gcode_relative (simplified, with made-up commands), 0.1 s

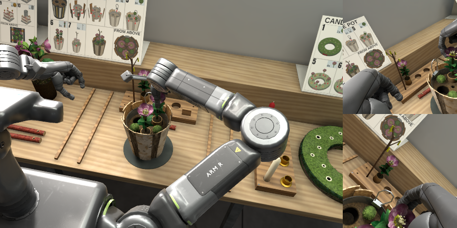R 492 -161 1120, 0 0 -100, 99 17 0, 29, tips 15 24 124, 24 69 125, 6 67 125, -10 42 57, -22 42 52. L 419 87 1177, 4 -39 -92, -95 28 -16, 22, tips 15 -21 124, 15 -72 125, 6 -43 74, -10 -41 66, -21 -39 59. Base. Camera -194 -288 1796, 68 8 -73, 17 -98 6

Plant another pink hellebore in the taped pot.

T1 G91 G1 X-0.2 Y0.2 Z-1.6 A0.0 B0.0 C0.0 S13.2
T1 M100 (thumb) -0.5 -1.2 -0.2
T2 G91 G1 X0.0 Y0.0 Z0.0 A0.0 B0.0 C0.0 S21.7
